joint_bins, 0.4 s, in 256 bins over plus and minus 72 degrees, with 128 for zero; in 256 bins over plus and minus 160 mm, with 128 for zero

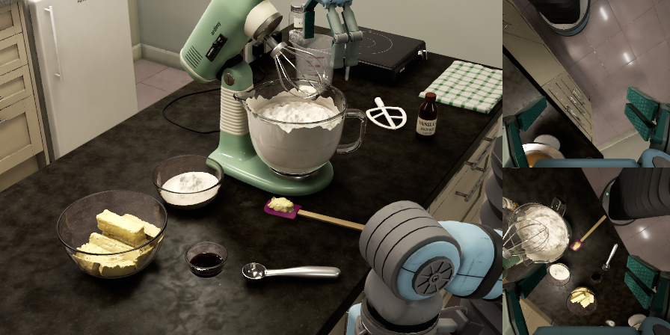R joints -3 123 111 120 -76 18, 306 -407 348, 0 0 -100, 0 100 0, 120. L joints 69 0 46 0 -115 0, 552 212 231, 0 0 -100, 0 100 0, 120. Torso joints 413. Camera 826 568 809, -31 -79 -53, -93 37 0

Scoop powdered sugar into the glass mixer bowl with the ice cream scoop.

129 128 128 128 127 128 255 128 128 129 128 127 128 255 126
